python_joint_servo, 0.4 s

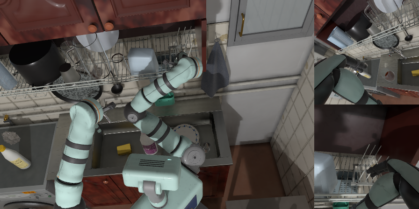R joints 128 13 57 108 -39 -140 36, 270 -433 1636, 58 15 -80, 32 -94 5, 81, tips 13 -10 103, 17 88 105, 3 90 105. L joints 164 37 -94 58 -103 132 -172, 281 -8 1706, 0 0 -100, -100 0 0, 81, tips 13 10 103, 18 -89 104, 3 -89 105. Torso joints 460. Camera -302 108 2485, 47 -33 -82, -72 -68 -14
right.servo_j([2.236, 0.222, 0.986, 1.877, -0.676, -2.443, 0.627])
right.gripper.move(0.081)
right.move_thumb(0.013, -0.010, 0.103)
right.move_index(0.017, 0.088, 0.105)
right.move_middle(0.003, 0.090, 0.105)
left.servo_j([2.860, 0.647, -1.644, 1.006, -1.796, 2.309, -3.011])
left.gripper.move(0.081)
left.move_thumb(0.013, 0.010, 0.103)
left.move_index(0.018, -0.089, 0.104)
left.move_middle(0.003, -0.089, 0.105)
torso.move(0.460)

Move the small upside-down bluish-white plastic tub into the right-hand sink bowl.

right.servo_j([2.326, 0.212, 1.204, 1.627, -0.566, -2.358, 0.701])
right.move_thumb(0.013, -0.010, 0.104)
right.move_index(0.017, 0.090, 0.104)
left.servo_j([2.859, 0.647, -1.644, 1.005, -1.796, 2.308, -3.010])
